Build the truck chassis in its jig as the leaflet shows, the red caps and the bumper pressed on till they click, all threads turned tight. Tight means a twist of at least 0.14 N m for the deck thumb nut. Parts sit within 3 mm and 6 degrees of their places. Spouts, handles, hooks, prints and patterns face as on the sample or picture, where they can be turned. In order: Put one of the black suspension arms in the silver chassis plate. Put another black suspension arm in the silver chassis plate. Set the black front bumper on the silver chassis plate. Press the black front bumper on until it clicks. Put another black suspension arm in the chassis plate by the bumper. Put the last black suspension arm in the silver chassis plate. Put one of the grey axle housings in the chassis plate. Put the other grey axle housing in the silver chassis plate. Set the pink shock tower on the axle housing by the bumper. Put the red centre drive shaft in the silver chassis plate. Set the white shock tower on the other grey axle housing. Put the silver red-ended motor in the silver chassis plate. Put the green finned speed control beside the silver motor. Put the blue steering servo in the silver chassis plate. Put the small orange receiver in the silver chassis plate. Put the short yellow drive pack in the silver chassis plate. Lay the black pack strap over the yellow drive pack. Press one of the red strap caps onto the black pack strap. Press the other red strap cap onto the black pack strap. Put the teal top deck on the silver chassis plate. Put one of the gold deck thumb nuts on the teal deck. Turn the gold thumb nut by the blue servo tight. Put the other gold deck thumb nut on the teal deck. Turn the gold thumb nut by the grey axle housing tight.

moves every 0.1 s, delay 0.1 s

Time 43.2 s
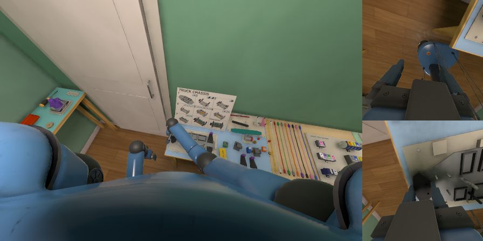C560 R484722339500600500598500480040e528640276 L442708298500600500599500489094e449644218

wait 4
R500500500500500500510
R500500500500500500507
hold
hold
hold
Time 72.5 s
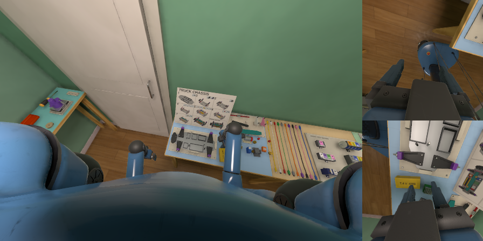C560 R571701320499600500489500599044e553651243 L442708298500600500599500489094e449644218

R562508504499528499500
R556514504499526499500
R545523503500521499500
R533529502500515499500
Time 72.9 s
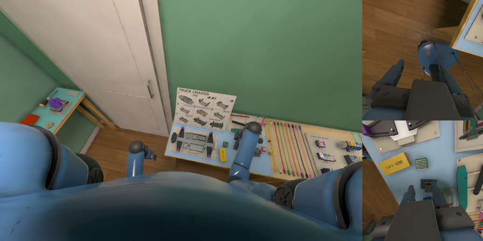C560 R597704322499600499530501595044e559650252 L442708298500600500599500489094e449644218

R518523501500508499500
R507513500500503499500
R502507500
R501503500501501500500
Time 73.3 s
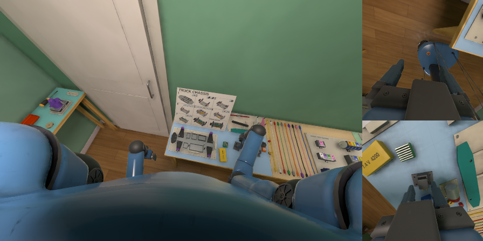C560 R606714322499600499544501590044e562650256 L442708298500600500599500489094e448644218

R501501500
hold
hold
R500500500
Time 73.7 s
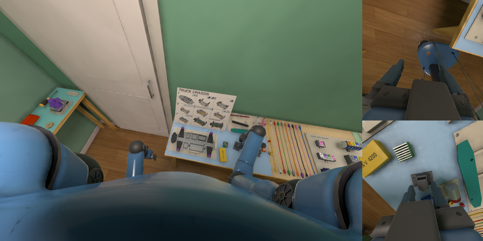C560 R607715323499600500544500590044e563650256 L442708298500600500599500489094e449644218

hold
hold
R500503500
R500507500
R500513500499501499500
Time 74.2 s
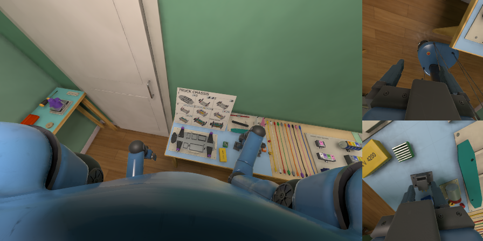C560 R607716323499600500544500590044e563650256 L442708298500600500599500489094e449644218

R500516500
R500513501500500500500
R500508500
R500504500
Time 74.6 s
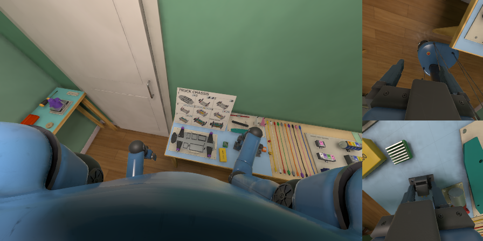C560 R607722323500600499545501589044e563649257 L442708298500600500599500489094e449644218

hold
hold
R500499500500500500460
R500499500500500500460
R500500500500500500460
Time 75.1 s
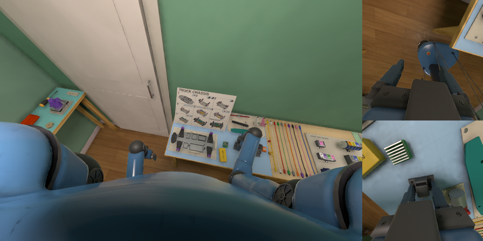C560 R607722323500600500545500589044e563649257 L442708298500600500599500489094e449644218

R500500500500500500466
hold
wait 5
R500495500
R499488500
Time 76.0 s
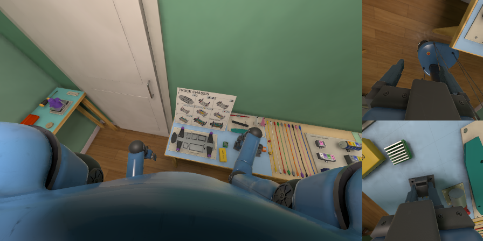C560 R607722323500600500545500589029e564649257 L442708298500600500599500489094e449644218

R496478500
R492469500500499500500
R482465502
R470466503500498500500
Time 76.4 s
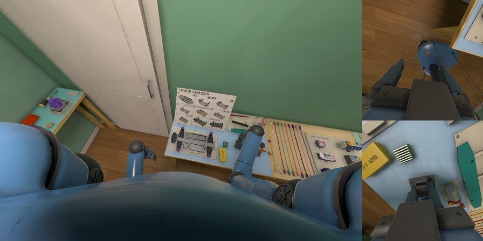C560 R605713323500600500544500590029e562650255 L442708298500600500599500489094e448644218

R458473505500497500500
R449483506500496501500
R443492508500496501500
R440498508500496501500
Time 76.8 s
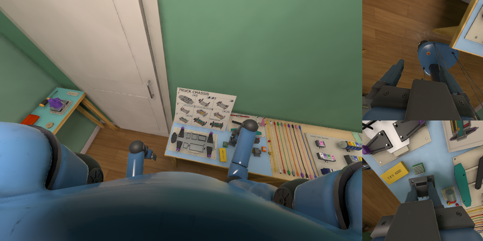C560 R587701325501600500541500591029e557651251 L442708298500600500599500489094e449644218

R439501508500496501500
R439501507500496501500
R439501507500496501500
R439500508500496501500
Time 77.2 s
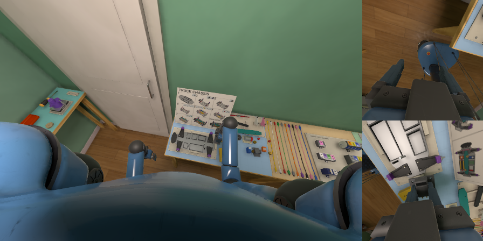C560 R560701328501600500535500594029e553651249 L442708298500600500599500489094e449644218

R439500508500495501500
R439501508500495501500
R439501508500496501500
R439500508500496501500
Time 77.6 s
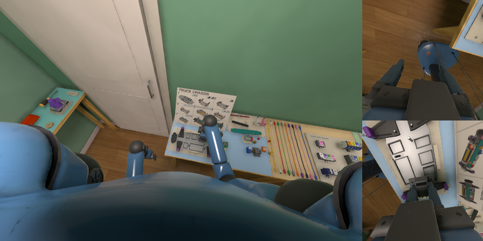C560 R534701332500600500528500596029e550650254 L442708298500600500599500489094e449644218

R441500508500496501500
R445502507500496500500
R455508506500497500500
R466515505500498501500
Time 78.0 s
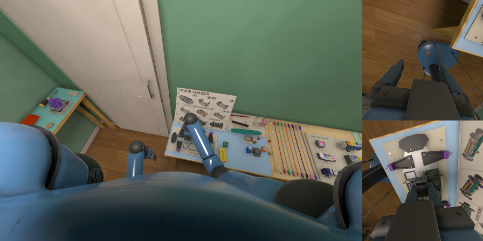C560 R508701335501600500522500597029e542648263 L442708298500600500599500489094e449644218

R480523503
R491527501
R497521500
R499513500
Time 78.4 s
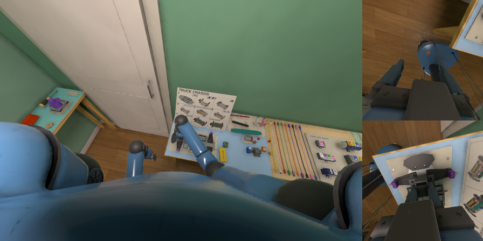C560 R498711336500600499521501598029e538646267 L442708298500600500599500489094e449644218

R500506500
R500503500
hold
hold
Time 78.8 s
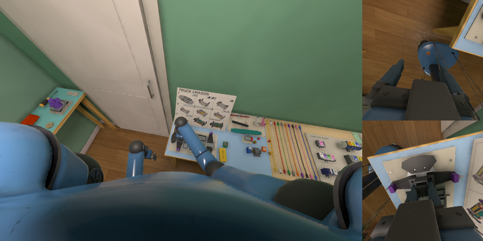C560 R498715336500600500521500598029e537646268 L442708298500600500599500489094e449644218

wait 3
R500500500
R500501500500499500500
R500503500
R500504500
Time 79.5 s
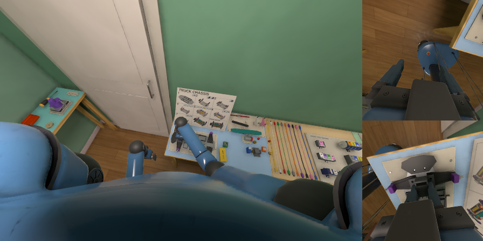C560 R498715336500600500520500598029e537646268 L442708298500600500599500489094e449644218

R500504500
R500504500
R500504500
R500504500
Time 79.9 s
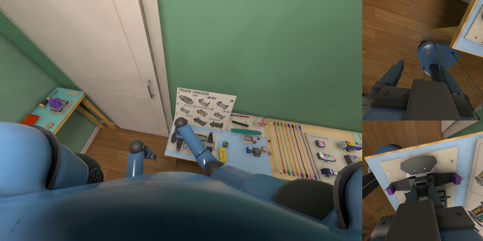C560 R498717336500600500520500598029e537646268 L442708298500600500599500489094e449644218

R500503500
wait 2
R500501500500500500510
R500501500500500500509
hold
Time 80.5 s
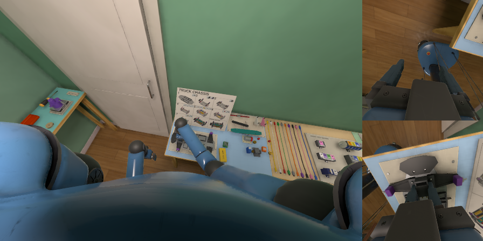C560 R498718337500600500520500598029e537646269 L442708298500600500599500489094e449644218

hold
hold
hold
hold
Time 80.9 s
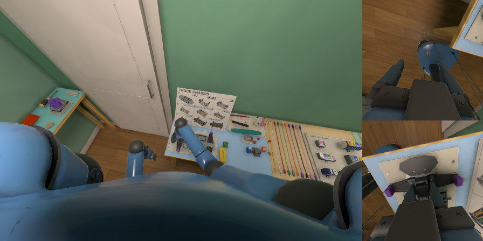C560 R498718337500600500520500598038e537646268 L442708298500600500599500489094e449644218

hold
R500494499
R501487499
R506479499
R513472498500500500506
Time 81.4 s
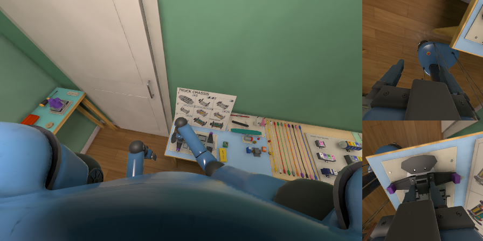C560 R498714336500600500520500598038e537646268 L442708298500600500599500489094e449644218

R524473496
R537480493
R549489491500499500500
R557496490
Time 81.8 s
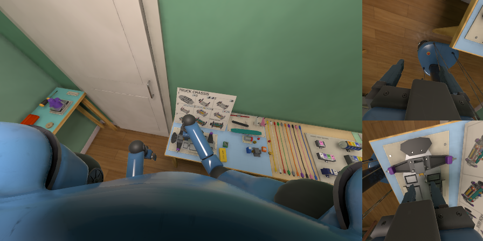C560 R511704334499600500520500598044e543648262 L442708298500600500599500489094e449644218

R560499490500499499500
R561500489500498499500
R562501489
R562501489
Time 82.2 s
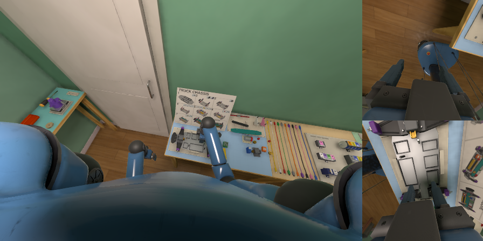C560 R538703329499600500517500598044e551651252 L442708298500600500599500489094e448644218

R562501489500499499500
R562500489
R562500489500499499500
R562501490500498499500
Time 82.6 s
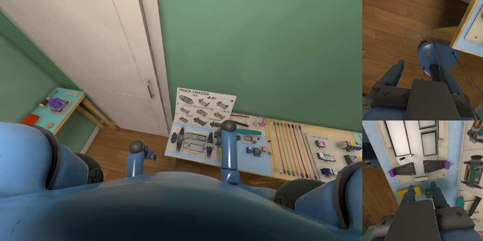C560 R565703324499600500516500599044e553651246 L442708298500600500599500489094e449644218

R562501490
R562500490499499499500
R563500489
R563500489500499499500
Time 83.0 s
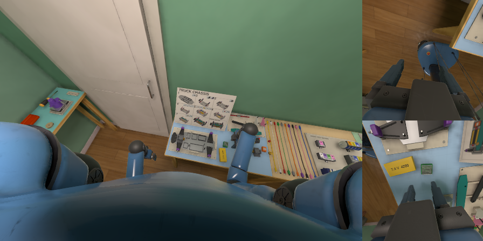C560 R592703320499600500514500599044e556651248 L442708298500600500599500489094e449644218

R563500490
R562501490500499499500
R559504490500498499500
R555509490
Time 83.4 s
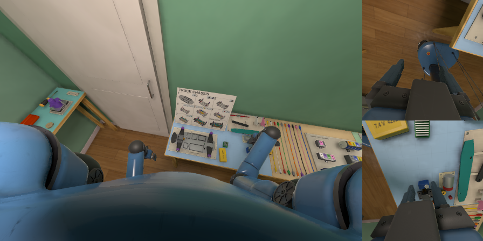C560 R619704315499600500513500599044e565650255 L442708298500600500599500489094e449644218

R544518493
R532524495
R519520497
R508512499
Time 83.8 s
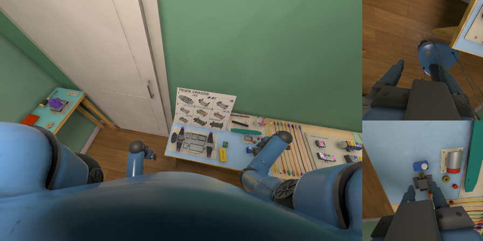C560 R636712312499600500512500599044e575646260 L442708298500600500599500489094e448644218

R502506500
R501503500
hold
hold
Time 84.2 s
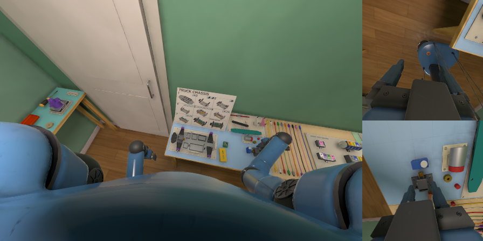C560 R638715312500600500512500599044e577646261 L442708298500600500599500489094e449644218

hold
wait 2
R499503500500499500500
R499507500
R500512500
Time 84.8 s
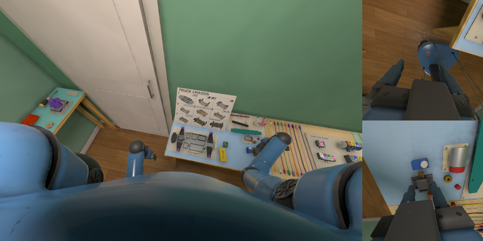C560 R638716312500600500511500599044e577646261 L442708298500600500599500489094e449644218

R501516500
R500514500
R500508500
R500503500
